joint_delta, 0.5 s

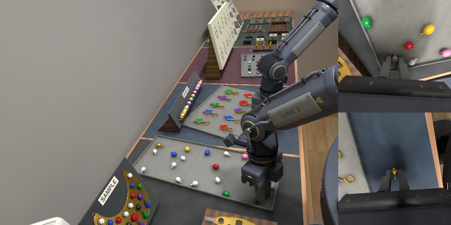R joints -30 28 -3 116 -23 49 141, 364 -75 854, -1 -2 -100, -99 11 0, 15. L joints -12 8 -9 129 -26 51 6, 307 226 858, -6 2 -100, -28 -96 0, 16. Torso joints 426. Base. Camera 205 719 1440, 49 -69 -53, -85 -50 -14

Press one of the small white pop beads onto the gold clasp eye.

R496481504491507526492485 L497492502496503513499485 B500500500
